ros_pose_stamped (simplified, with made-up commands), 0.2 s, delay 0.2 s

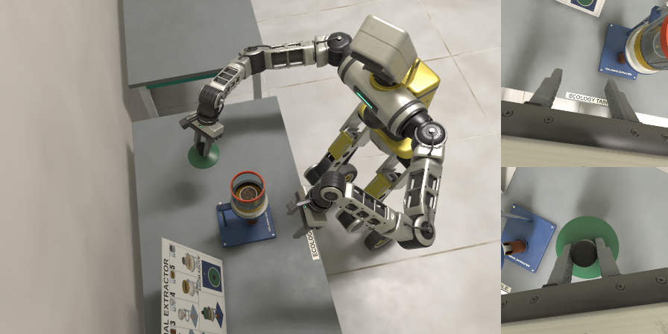R 618 -191 212, 37 12 -92, 33 -94 1, 32. L 524 216 270, 42 -15 -90, -34 -94 0, 64. Base. Camera 839 631 1482, -22 -46 -86, -86 52 -6
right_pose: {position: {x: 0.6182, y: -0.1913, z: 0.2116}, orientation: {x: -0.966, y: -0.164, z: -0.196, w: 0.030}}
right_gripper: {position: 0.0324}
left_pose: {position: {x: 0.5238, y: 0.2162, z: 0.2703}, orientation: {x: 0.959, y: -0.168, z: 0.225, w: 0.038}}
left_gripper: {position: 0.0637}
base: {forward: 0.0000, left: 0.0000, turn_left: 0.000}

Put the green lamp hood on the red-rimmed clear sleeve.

right_pose: {position: {x: 0.6040, y: -0.1284, z: 0.2871}, orientation: {x: -0.951, y: -0.235, z: -0.195, w: 0.048}}
right_gripper: {position: 0.0227}
left_pose: {position: {x: 0.5238, y: 0.2163, z: 0.2703}, orientation: {x: 0.959, y: -0.168, z: 0.226, w: 0.038}}
base: {forward: 0.0002, left: -0.0001, turn_left: 0.000}
